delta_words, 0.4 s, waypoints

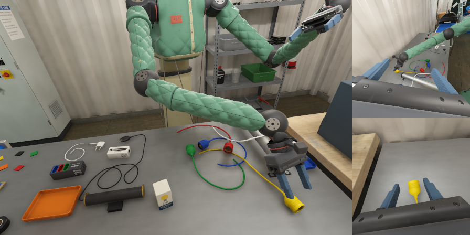R 326 488 315, 25 75 -62, -93 0 -38, 62. L 480 123 705, -76 33 -57, -45 38 81, 110. Camera 571, -4 54 84, 100 8 0

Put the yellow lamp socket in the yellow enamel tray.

R right 3 down 57 near 11 cw 1
